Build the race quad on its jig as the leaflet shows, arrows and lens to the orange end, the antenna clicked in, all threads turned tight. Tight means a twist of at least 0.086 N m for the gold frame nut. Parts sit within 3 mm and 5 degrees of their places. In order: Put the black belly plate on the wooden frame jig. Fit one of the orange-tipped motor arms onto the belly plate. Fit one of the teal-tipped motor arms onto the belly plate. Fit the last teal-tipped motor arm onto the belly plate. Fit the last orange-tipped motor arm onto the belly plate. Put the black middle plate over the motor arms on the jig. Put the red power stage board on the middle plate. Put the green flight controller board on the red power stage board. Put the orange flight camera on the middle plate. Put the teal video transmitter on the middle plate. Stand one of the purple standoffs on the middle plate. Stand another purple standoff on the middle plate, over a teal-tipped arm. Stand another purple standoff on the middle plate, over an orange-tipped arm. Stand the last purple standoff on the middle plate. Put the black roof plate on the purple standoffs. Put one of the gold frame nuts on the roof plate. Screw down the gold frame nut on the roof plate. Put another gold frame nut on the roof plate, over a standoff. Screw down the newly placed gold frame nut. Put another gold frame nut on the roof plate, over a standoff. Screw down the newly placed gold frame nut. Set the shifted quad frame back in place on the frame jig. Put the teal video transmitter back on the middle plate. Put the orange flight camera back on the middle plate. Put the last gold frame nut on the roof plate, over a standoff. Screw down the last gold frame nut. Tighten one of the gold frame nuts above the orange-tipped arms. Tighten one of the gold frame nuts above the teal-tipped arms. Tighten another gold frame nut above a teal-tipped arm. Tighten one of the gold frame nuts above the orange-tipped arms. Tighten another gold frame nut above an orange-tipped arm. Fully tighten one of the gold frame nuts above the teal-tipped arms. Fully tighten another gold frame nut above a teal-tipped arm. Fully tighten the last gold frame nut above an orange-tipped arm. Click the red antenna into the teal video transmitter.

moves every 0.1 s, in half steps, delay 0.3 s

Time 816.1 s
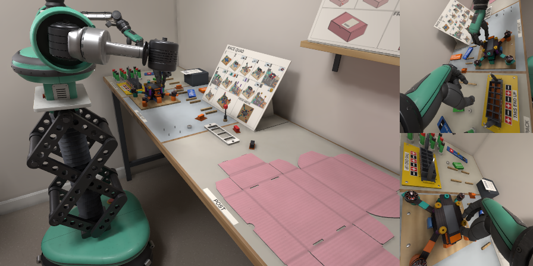C527 R450596577500600500519500598020t514529624i523564625m506565625r490540566l479539559e472540471 L411573634500600500407500538021t515478625i515428625m506456575r490460566l479461560e309522625

Rt507499501
hold
Rt507499500
Rt506500500
Rt506500500
Rt505500500
hold
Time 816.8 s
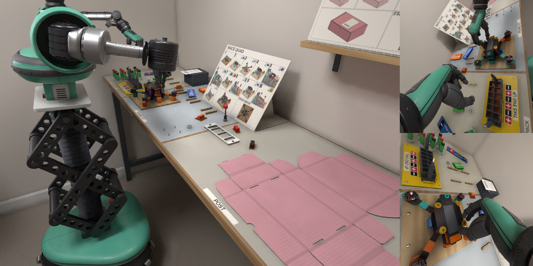C527 R450596577500600500519500598021t521528625i523564625m506565625r490540566l478539560e472540471 L411573634500600500407500538021t515478625i515428625m506456575r490460566l479461560e309522625

hold
hold
hold
R500498500500484500500t487500500i500501501m500501500
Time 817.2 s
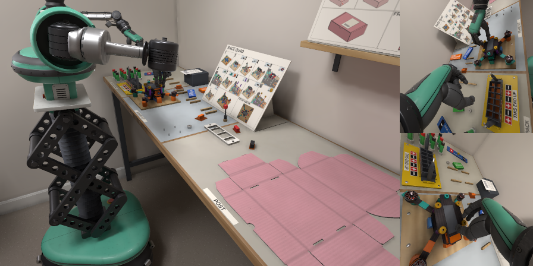C527 R450596577500600500519500598021t527528625i523564625m506565625r490540566l478539560e472540471 L411573634500600500407500538021t515478625i515428625m506456575r490460566l479461560e309522625

R500498500500464500500
R501500498500442500500i500501500
R501500498500426500500
R502498501500418500500
R499498502500420500500
